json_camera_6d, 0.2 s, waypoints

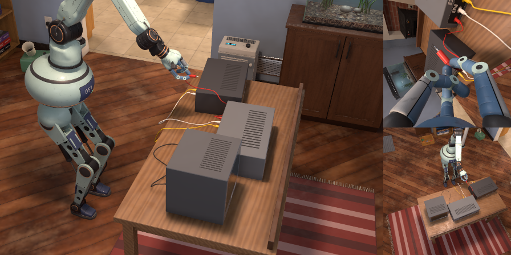R -13 -240 2150, 69 53 50, -71 32 63, 15, tips 0 28 101, 12 7 145, -4 2 142. Base. Camera 1307, 3 -81 -58
{"arm": {"position": [-0.013, -0.240, 2.150], "rotation": [-0.174, 0.784, -0.596, -0.707, 0.321, 0.630], "gripper": 0.015, "thumb": [0.000, 0.028, 0.101], "index": [0.012, 0.007, 0.145], "middle": [-0.004, 0.002, 0.142]}, "base": [0.000, 0.000, 0.000]}

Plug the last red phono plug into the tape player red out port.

{"arm": {"position": [-0.075, -0.206, 2.186], "rotation": [-0.150, 0.774, -0.615, -0.738, 0.327, 0.591], "gripper": 0.000, "thumb": [0.000, 0.028, 0.101], "index": [0.007, 0.006, 0.144], "middle": [0.003, 0.001, 0.138]}, "base": [0.000, 0.000, 0.000]}
